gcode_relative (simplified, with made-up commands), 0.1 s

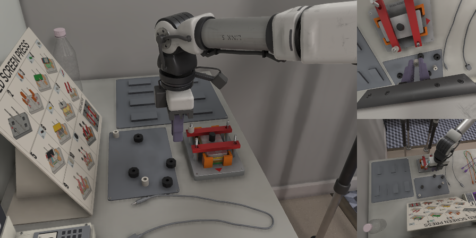R 678 139 836, 1 1 -100, -25 97 0, 13. Base. Camera 619 706 1268, 8 -82 -57, -100 -10 0

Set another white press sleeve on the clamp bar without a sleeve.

G91 G1 X-11.1 Y0.6 Z5.5 A0.0 B0.0 C0.0 S3.5
